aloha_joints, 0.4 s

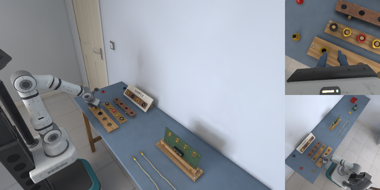R joints -5 -7 137 24 28 138, 438 77 60, 38 22 -90, 48 -88 -2, 36. Torso joints 318. Base. Camera 80 -942 883, 53 64 -56, 78 -63 2
[-0.093, -0.127, 2.397, 0.411, 0.487, 2.412, 0.32, 0.318, 0.000, 0.000, 0.000]

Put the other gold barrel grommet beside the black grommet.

[-0.323, -0.079, 2.356, 0.444, 0.460, 2.382, 0.32, 0.318, 0.000, 0.000, 0.000]
